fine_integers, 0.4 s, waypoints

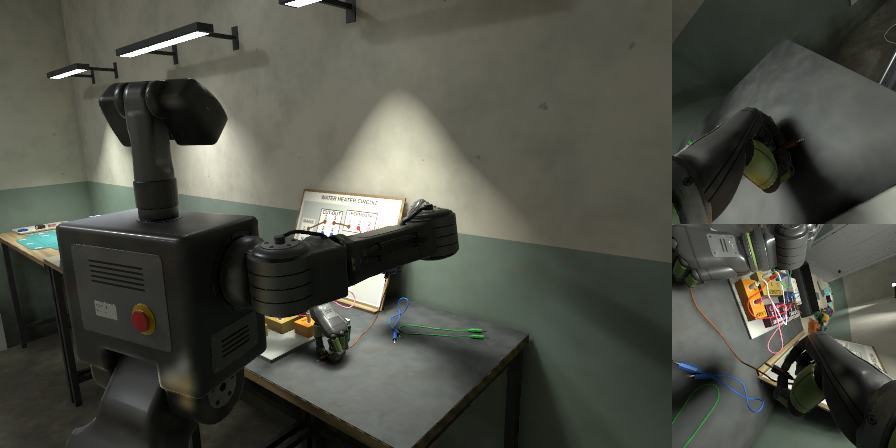R 653 -144 161, 42 8 -91, -18 98 1, 1, tips 18 35 106, 19 55 109, 7 45 63, -10 43 56, -22 41 51. L 426 -77 -3, -1 0 -100, 35 94 0, 1, tips 18 -34 106, 19 -57 107, 7 -44 73, -10 -40 65, -21 -39 58. Base. Camera -472 -582 564, 86 46 -21, 46 -89 -4
65265,-14411,16109,-2473,26942,661,60,1784,3457,10638,1852,5515,10888,656,4520,6272,-1005,4270,5601,-2192,4137,5094,42600,-7684,-349,-5495,-30865,-2,95,1755,-3413,10557,1862,-5658,10707,652,-4357,7269,-994,-4007,6479,-2105,-3925,5808,0,0,0

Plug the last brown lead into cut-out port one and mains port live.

65270,-14398,16100,-2475,26940,651,0,1917,4538,10047,2066,4538,10332,655,4496,6339,-1053,4218,5655,-2151,4140,5083,42517,-7698,-671,-5491,-30865,6,38,1855,-4013,10357,1962,-5058,10507,652,-4357,6872,-990,-3999,6051,-2087,-3969,5429,6,3,1
